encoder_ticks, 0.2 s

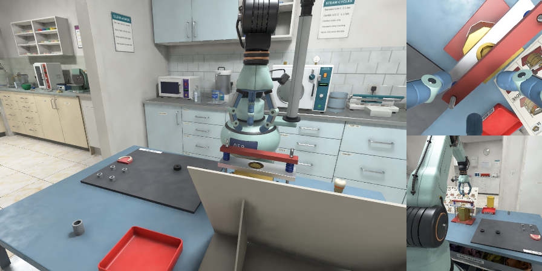R joints -13 28 78 -1 69 -1, 545 121 1112, 0 0 -100, 97 24 0, 51, tips 0 -34 146, 29 17 147, -29 17 147. Torso joints 308. Base. Camera 1071 222 1262, -86 -39 -32, -41 91 0
1903,2363,2934,2031,2839,2038,51,0,-34,146,29,17,147,-29,17,147,308,0,0,2048

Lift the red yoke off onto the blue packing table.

1887,2399,2901,2034,2834,2152,52,0,-33,146,29,17,146,-29,17,147,308,0,0,2048
